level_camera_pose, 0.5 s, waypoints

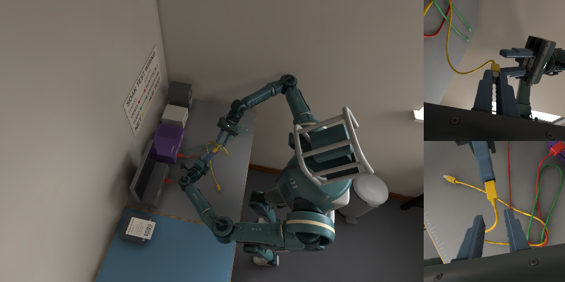R 89 1132 736, -38 78 -50, -80 0 60, 28. L 40 1148 672, 58 6 81, 4 -100 4, 7. Base. Camera 1271, 3 84 55, 100 -4 0
R522783434462578450420500560028 L510787418558506581504400504007 B500500500

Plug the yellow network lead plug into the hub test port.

R521783432462578450420500560028 L510787418558506581505400504000
